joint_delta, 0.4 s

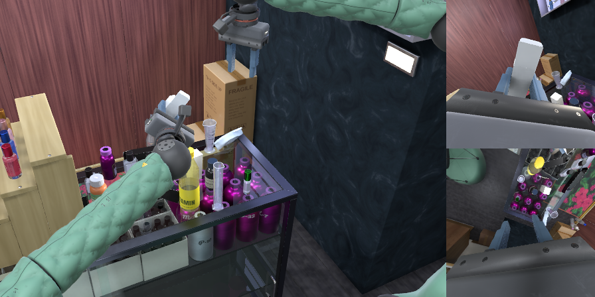R joints 114 22 -92 86 111 -98 -60, 791 21 414, 0 0 -100, 81 58 0, 48. L joints 74 60 -71 124 4 -43 40, 830 204 321, 94 -34 0, -27 -74 -62, 34. Torso joints 563. Base. Camera -106 534 916, 72 -37 -59, -45 -89 2

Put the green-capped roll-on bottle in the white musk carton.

R474545469563478546604500 L408480609500525497763495 B500500500
